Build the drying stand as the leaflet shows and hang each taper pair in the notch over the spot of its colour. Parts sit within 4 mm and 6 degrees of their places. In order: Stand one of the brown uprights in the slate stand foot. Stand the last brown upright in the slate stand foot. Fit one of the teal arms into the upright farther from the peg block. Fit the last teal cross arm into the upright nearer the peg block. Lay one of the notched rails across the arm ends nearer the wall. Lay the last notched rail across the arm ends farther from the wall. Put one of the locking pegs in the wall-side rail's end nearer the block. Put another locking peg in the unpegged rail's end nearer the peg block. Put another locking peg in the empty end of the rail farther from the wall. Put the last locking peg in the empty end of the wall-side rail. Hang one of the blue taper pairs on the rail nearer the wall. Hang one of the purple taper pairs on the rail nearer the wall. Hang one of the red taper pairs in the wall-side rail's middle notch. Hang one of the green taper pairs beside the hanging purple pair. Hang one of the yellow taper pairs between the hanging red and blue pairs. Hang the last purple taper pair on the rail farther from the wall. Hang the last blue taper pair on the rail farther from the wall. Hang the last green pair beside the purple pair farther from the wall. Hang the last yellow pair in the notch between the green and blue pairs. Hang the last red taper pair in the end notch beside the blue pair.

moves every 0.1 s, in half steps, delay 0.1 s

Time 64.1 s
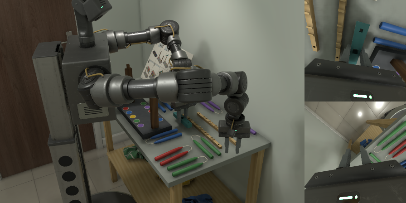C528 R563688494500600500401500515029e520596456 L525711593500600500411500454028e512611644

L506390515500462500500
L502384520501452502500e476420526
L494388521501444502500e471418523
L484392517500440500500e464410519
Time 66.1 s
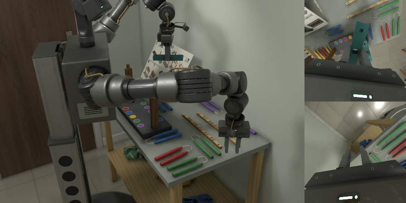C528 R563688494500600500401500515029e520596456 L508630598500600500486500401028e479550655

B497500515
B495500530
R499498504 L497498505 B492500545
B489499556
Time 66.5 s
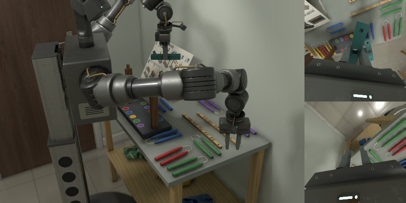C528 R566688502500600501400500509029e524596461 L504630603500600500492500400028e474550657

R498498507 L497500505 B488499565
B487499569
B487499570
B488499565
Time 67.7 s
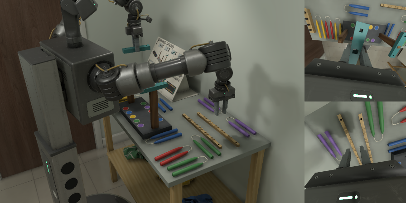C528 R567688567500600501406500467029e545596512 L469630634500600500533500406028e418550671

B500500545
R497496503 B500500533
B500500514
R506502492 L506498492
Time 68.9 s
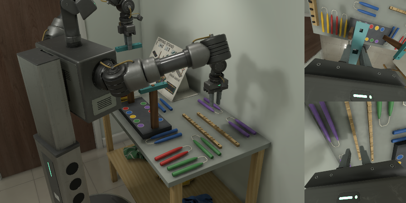C528 R564688586500600500410500456029e550596531 L459630642500600500544500410028e404550672

L498504501
L496514501
L496534501
L494552502
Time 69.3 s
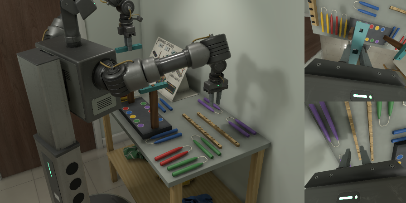C528 R564688586500600500410500456029e550596531 L459632642500600500544500410028e404551673

L495562504500498500500
L495564504
L496552501
L498536499
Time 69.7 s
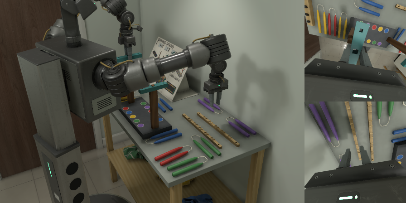C528 R564688586500600500410500456029e550596531 L458646642500600500545500411028e408558678

L499520498
L500512500
hold
hold
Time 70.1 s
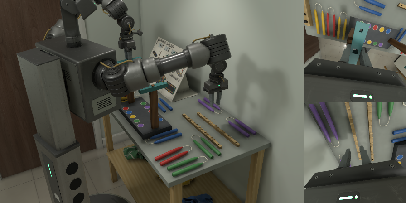C528 R564688586500600500410500456029e550596531 L458650642500600500545500411028e411562679

hold
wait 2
L499500502
L496502507
L492504515
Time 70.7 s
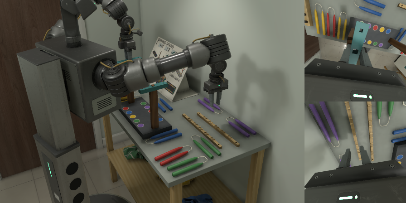C528 R564688586500600500410500456029e550596531 L458650643500600500545500411028e411562680

L490506522
L489510520e486502508
L493514512
L497514505
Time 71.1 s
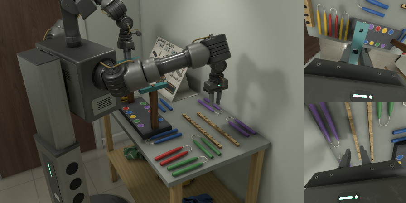C528 R564688586500600500410500456029e550596531 L456652647500600500545500411028e408563682

L500518500
L500520500
L500520500
L500516500
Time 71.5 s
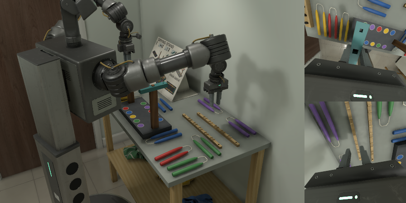C528 R564688586500600500410500456029e549596531 L456656647500600500545500411028e409565683

L498514501
L498510501
L500506500
hold
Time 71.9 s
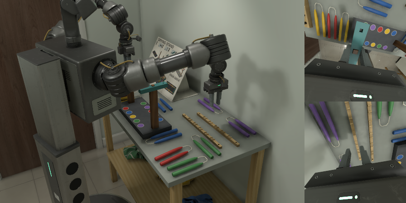C528 R564688586500600500410500456029e550596531 L456659647500600500545500411028e411567684

hold
hold
L500500500500500500515
hold
hold
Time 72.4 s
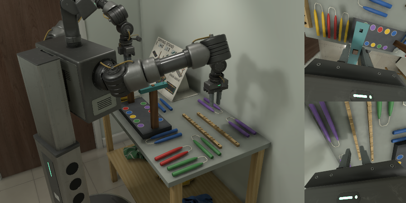C528 R564688586500600500410500456029e550596531 L456659647500600500545500411039e411567684

hold
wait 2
R500506500 L499494498
R500514500 L499486498
R498534501 L500474500
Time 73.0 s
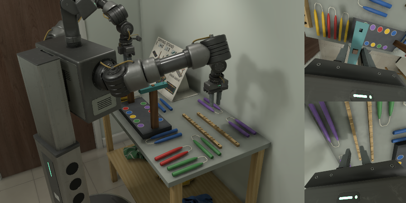C528 R564689586500600500410500456029e550596531 L456658647500600500545500411043e411567684

R498552501 L499464502500498500500
R498562501 L495456510500488500500
R501562502 L490452524499474502500
R500552500 L478454546497458503500
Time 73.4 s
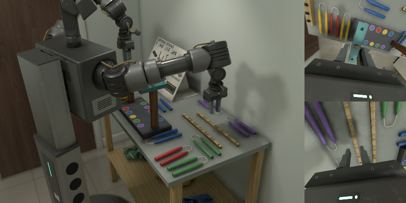C528 R564700586500600500410500456029e551603533 L455650649500600500550500414043e407563683

R498536501 L470462567495444506481e439486518
R498520501 L464480582493438506500e434486516
R499510502 L464496588492438507500e438502523
R500506500 L462514589492438507500e444524536
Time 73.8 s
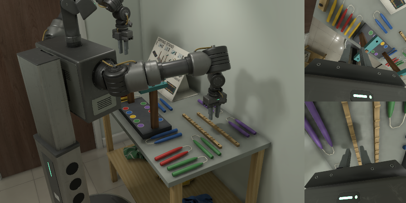C528 R564707587500600500410500456029e551608534 L449644664497600495581499442024e394560686

L464528588491438505500e447538541
L464538588490440503500
L464544584490442503500
L464554582490440501500
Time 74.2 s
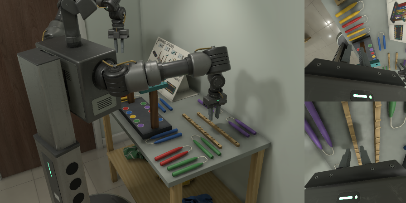C528 R564708587500600500410500456029e551608534 L441650683498599485599500484024e382568695

L468560581491442498500
L469568578491444498500
L470576576491446498500
L472586573493450498500
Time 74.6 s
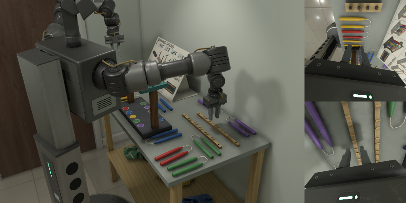C528 R564708587500600500410500456029e551608534 L435664701507597478596500528024e371581703

L474594568494454495500
L477600555494460495500
L483602543497466497500
L491586526499476496500
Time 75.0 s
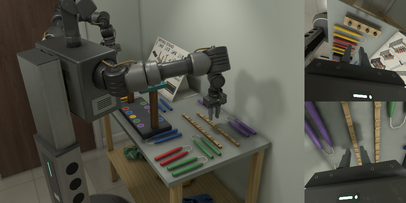C528 R564708587500600500410500456029e551608534 L429685715516596477581501558024e363597708

L497564511499486496500
L501544502
R499500498 L502528499e509508502
L502518499
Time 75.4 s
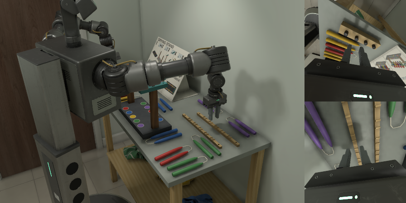C528 R564708587500600500410500456029e551608534 L428698717520595477576500566024e362607710

L502510499
hold
hold
L499500498
hold
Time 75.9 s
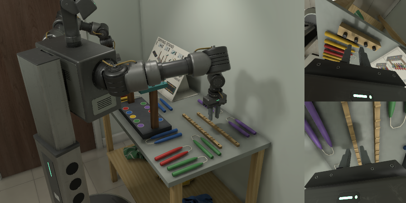C528 R564708587500600500410500456029e551608534 L429700717520595478576499565024e363607710

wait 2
R500506500500498500500
R501516498
R501530498
R501538498
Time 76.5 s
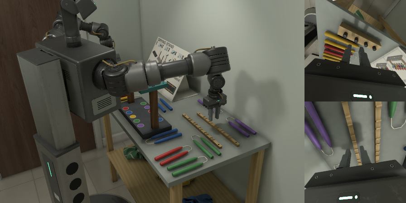C528 R564709586500600500410500455029e551609534 L429700717520595478576499565024e363607710

R502538499e499518511
R502534499
R498524501
R498514501
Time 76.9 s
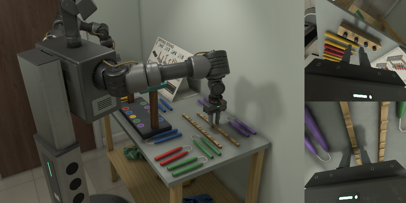C528 R564717586500600500410500456029e551614536 L429701717520595478576500565024e362608710

hold
hold
R500500500500500500472
hold
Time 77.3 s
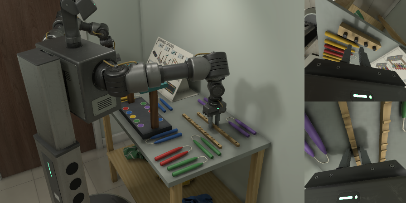C528 R564719586500600500410500456029e551615537 L429700717520595478576499565024e362608710

hold
hold
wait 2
R499494498
R499486498
